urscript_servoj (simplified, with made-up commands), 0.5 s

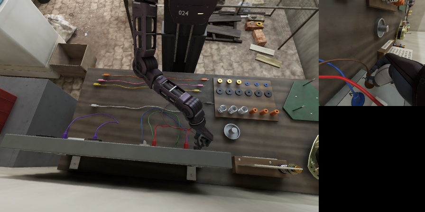R joints 37 6 -55 79 20 -52 -56, 565 84 68, 73 -18 -66, 0 97 -26, 1, tips 13 30 104, 13 49 105, 6 38 53, -9 37 47, -18 35 43. Torso joints 788. Base. Camera 651 -64 739, -36 -6 -93, -9 100 -3
servoj([0.6485, 0.1058, -0.9587, 1.3771, 0.3417, -0.9011, -0.9857])
rq_move(253)
set_thumb([0.013, 0.030, 0.104])
set_index([0.013, 0.049, 0.105])
set_middle([0.006, 0.038, 0.053])
set_ring([-0.009, 0.037, 0.047])
set_little([-0.018, 0.035, 0.043])
set_torso([0.788])
set_base([0.000, 0.000, 0.0000])

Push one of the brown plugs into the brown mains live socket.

servoj([0.6857, 0.0856, -0.9554, 1.3021, 0.3740, -0.8755, -1.0106])
rq_move(255)
set_thumb([0.015, 0.043, 0.100])
set_index([0.015, 0.038, 0.101])
set_ring([-0.009, 0.036, 0.047])
set_little([-0.018, 0.035, 0.044])
